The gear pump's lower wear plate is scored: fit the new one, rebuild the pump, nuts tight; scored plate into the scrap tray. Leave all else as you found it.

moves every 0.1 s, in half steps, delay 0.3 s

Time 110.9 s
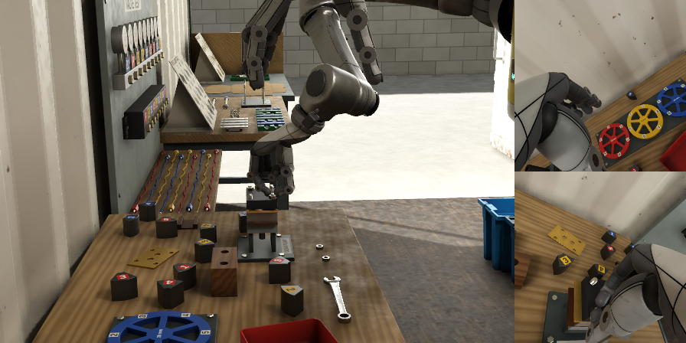C514 R508593563500600500407500536000t518539623i519561625m506547578r489543569e539493629 L515520429500600500600500500104t509510633i525388635m506387635r489387631e602472366

R499506502500386500500t503525489m500500497r500500497
R500506500499382502500t503525489m500500497r500501497e532472527
R500506500499382502500t503525489m500500497r500501497
R498504499500380500500t503525489m500500497r500501497
R498506499500382500500t503525489m500500497r500501498
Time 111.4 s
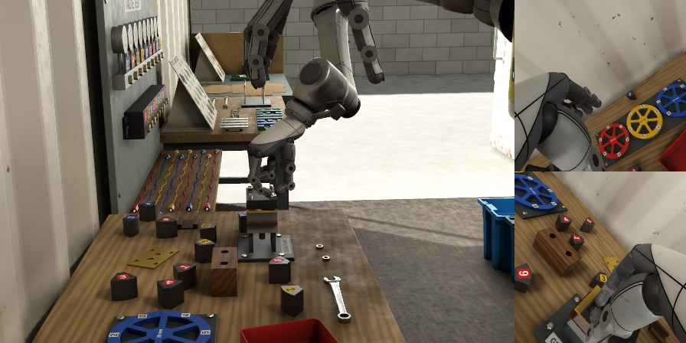C514 R508593563500600500413500450000t518539623i519561625m507547573r489543565e552488643 L516520429500600500600500500104t509510633i525388635m506387635r489387631e602472366

R500506500500382500500t503525489m500501497r500501498
R501504498500382500500t503525489r500501499e446524444
R501504498500382500500t503524489r500501499e446540444
R501506498502382501500t503525489
R501506498502382501500t503524489
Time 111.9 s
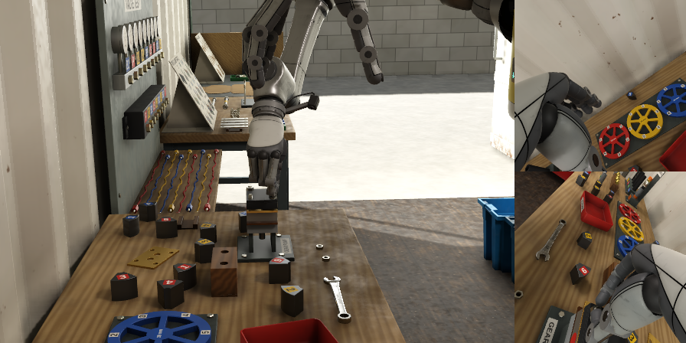C514 R507593563500600499502499400000t518539623i519561625m507548569r489545561e544485634 L515520429500600500600500500104t509510633i525388635m506387635r489387631e602472366

R501506498502382501500t503524489
R501506498500382500500t503524489
R503506497500382500500t503524489e457518412
R503506499502382501500t503524489
R503506499502382501500t503524489
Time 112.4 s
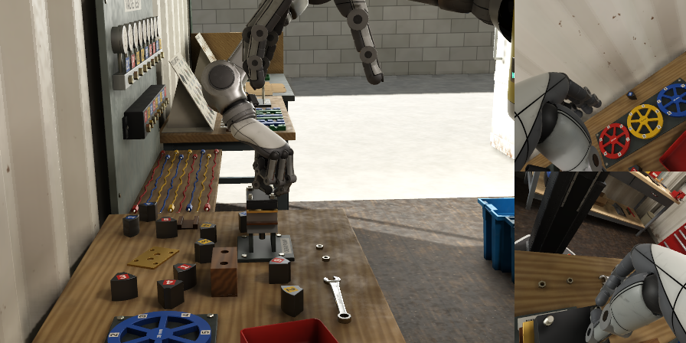C514 R508592563500600500589500454000t518539623i519561625m507548568r489546560e531490614 L515520429500600500600500500104t509510633i525388635m506387635r489387631e602472366

R503506499502382501500t503524489
R504506500500382500500t503524489
R504506500501382498500t503524489
R504504502501382498500t503524489e495462441
R504504502500382500500t503524489
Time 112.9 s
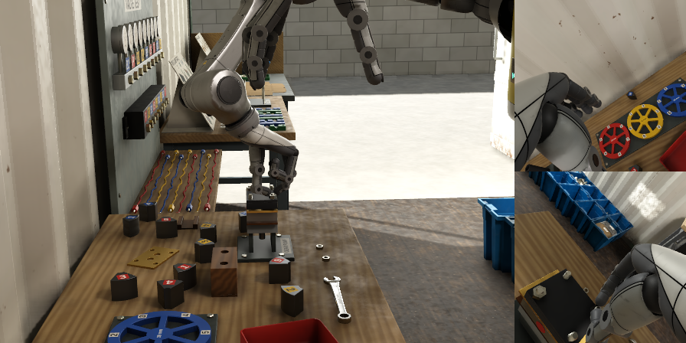C514 R508592563499600500584501555000t518539623i519561625m507548568r489546560e524487596 L515520429500600500600500500104t509510633i525388635m506387635r489387631e602472366

R504504502500382500500t503524489
R504506502501382498500t503524489e505472489
R503504503501380498500t503524489e509478510
R501504503500382500500t503524489
R503506503500382500500t503524489e514486548
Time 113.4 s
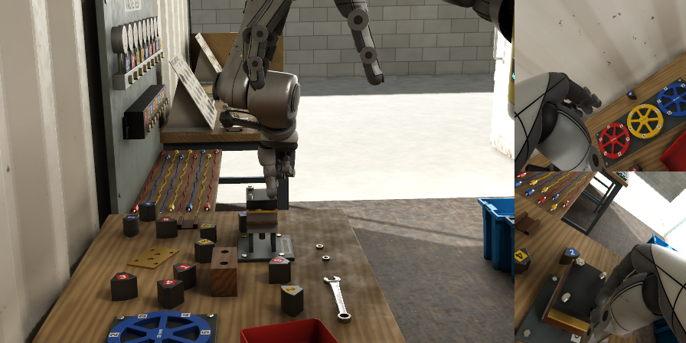C514 R508592563500600500493500600000t518539623i519561625m507548568r489546560e525475588 L515520428500600500600500500104t509510633i525388635m506387635r489387631e602472366

R501506503500382500500t503525489e518492569
R501506503500382500500t503524489e529504604
R502506501500382500500t503525489e546524642
R501506503500386500500t503524489e562538655
R501504503500420500500t503524489e550532606
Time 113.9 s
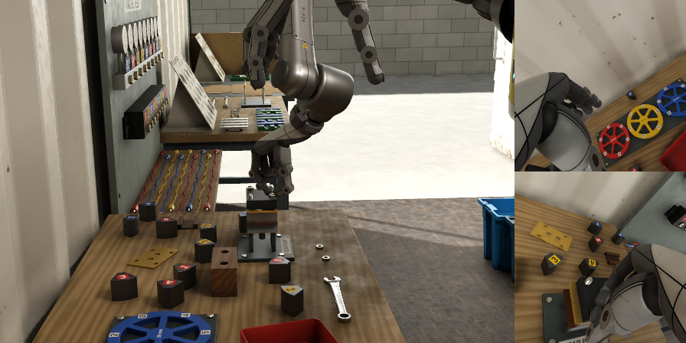C514 R508592563500600500409500541000t518539623i519561625m507548568r489546560e531471603 L515520429500600500600500500104t509510633i525388635m506387635r489387631e601472366

R501504503499464502500t503524489
Rt503524489
Rt503524489
R502500501500500500500t503524489
Rt503524489
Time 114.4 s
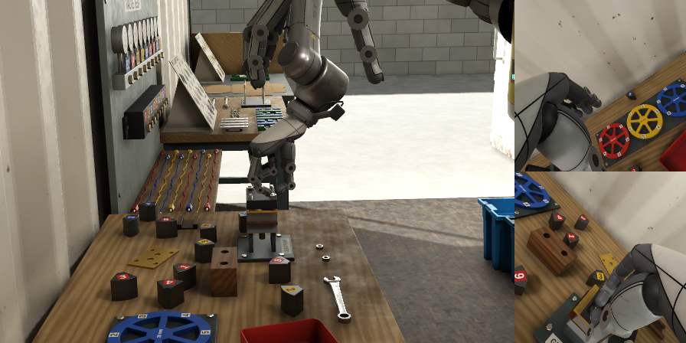C514 R508592563500600500403500474000t518539623i519561625m507548568r489546560e540475625 L515520429500600500600500501104t509510633i525388635m506387635r489387631e602472366

Rt503524488
Rt503524488
R502498501t503524488
Rt503524488
Rt503524488i505478485
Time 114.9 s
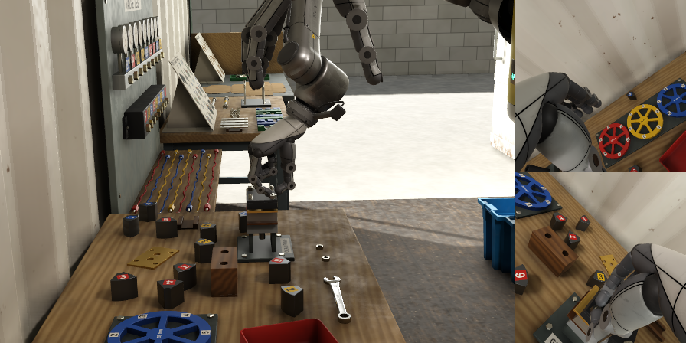C514 R508592563500600500403500474000t518539623i519561625m507548568r489546560e540475625 L515520429500600500600500500104t509510633i525388635m506387635r489387631e602472366

Rt503524488
Rt503524488
R502500501500498500500t501514495i502487493
R501504503t500501500i500499500e501510507
R501504503500498500500t500499500i500501500e503516512
R501506503500502500500e503520514
R501504503500506500500t500499500i500502500
R504498502498510499500t500498500i500502500
R504494502500526500500t499495500i499505500
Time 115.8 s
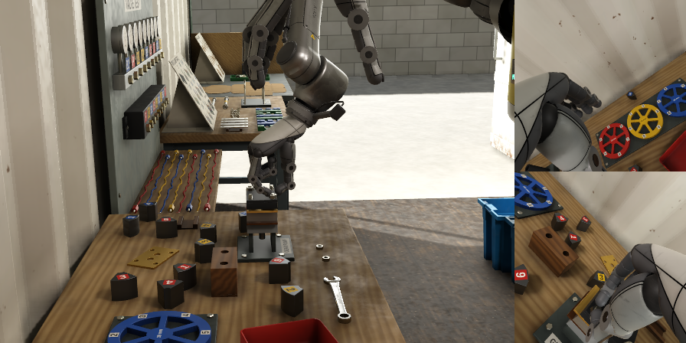C514 R507593563500600500403500474001t518538623i519562624m507548568r489546560e541477627 L515520429500600500600500500104t509510633i525388635m506387635r489387631e602472366

R504492502500552500500t499493499i499507499m500499505r500498505
R503494499499580502500t499496499i499505499m500498508r500497507
R503496499500600500500m500498508r500497507e454544439
R503500499502612501500m500500506r500499506
R503500499502616501500t500501500
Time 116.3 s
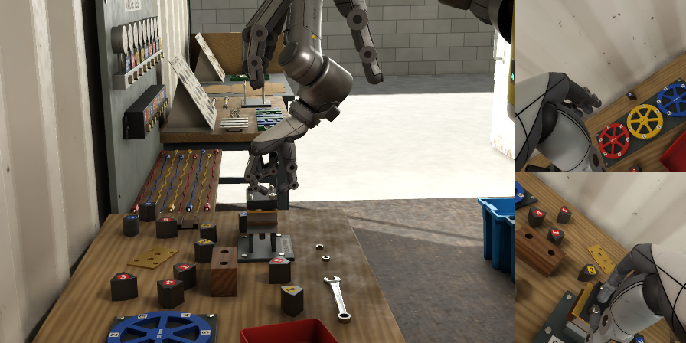C514 R508592563500600499400500502009t517532623i518568624m507547571r489545563e540480626 L515520429500600500600500500104t509510633i525388635m506387635r489387631e602472366

R504500500503618499500m500500502r500501503e461540429
R504498502501618498500m500500502
R503498499500618500500
R504500500500618500500
R502500501501618498500m500501501
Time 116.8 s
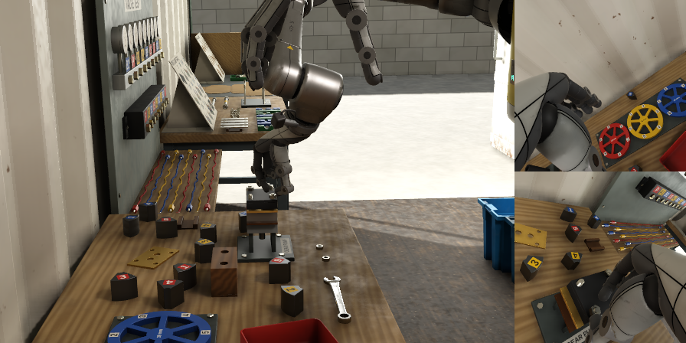C514 R508591563500600500459500591009t517533622i518570624m507546579r489544571e528493609 L515520429500600500600500500104t509510633i525388635m506387635r489387631e602473366

R501500503501618498500e496546494
R500500500500618500500 Le493500501
R500498500500616500500
R501498503500616500500
R503502503497616501500
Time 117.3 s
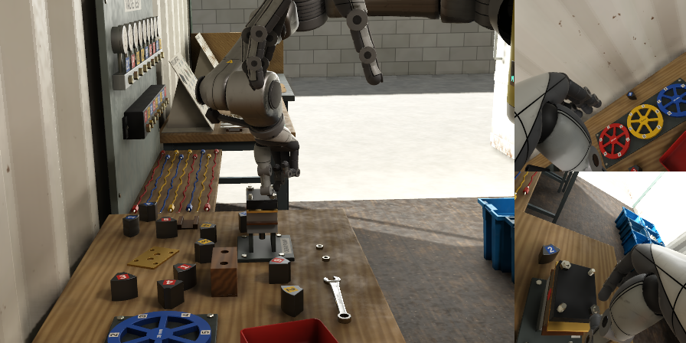C514 R508592562500600501561500579009t517533622i518570624m507547580r489544571e527505607 L515520429500600500600500500104t509510633i525388635m506387635r489387631e602473366

R500500504497616501500
R500500504497618501500
R500500504499618502500e552532581
R500498504499618502500
R500498504497616501500
